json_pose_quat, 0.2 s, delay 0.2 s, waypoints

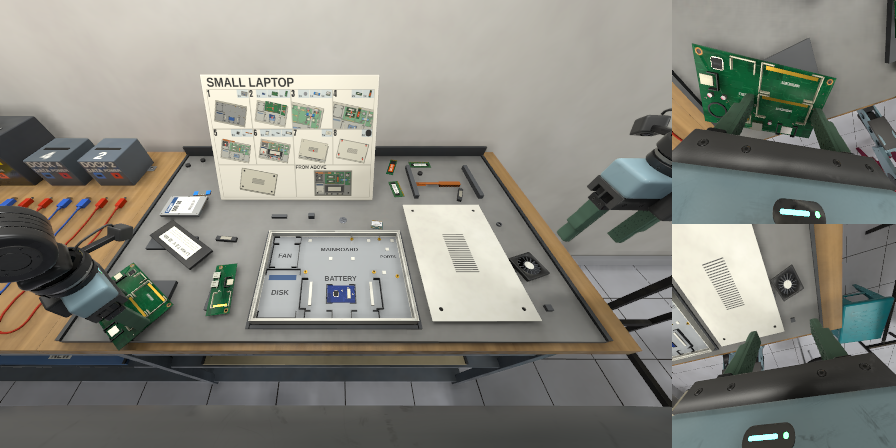R 429 -404 183, 0 -1 -100, -3 -100 1, 70. L 365 389 35, 0 0 -100, -59 -81 0, 80. Base. Head 0 50. Camera 203 0 473, 64 0 -77, 0 -100 0
{"right": {"position": [0.429, -0.404, 0.183], "rotation": [0.003, 1.000, -0.017, -0.002], "gripper": 0.070}, "left": {"position": [0.365, 0.389, 0.035], "rotation": [0.001, 0.950, -0.311, -0.001], "gripper": 0.080}, "base": [0.000, 0.000, 0.000], "head": [0.001, 0.872]}

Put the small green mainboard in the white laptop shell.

{"right": {"position": [0.428, -0.403, 0.183]}, "left": {"position": [0.365, 0.389, 0.034], "rotation": [0.000, 0.950, -0.313, 0.000], "gripper": 0.067}, "head": [0.006, 0.865]}
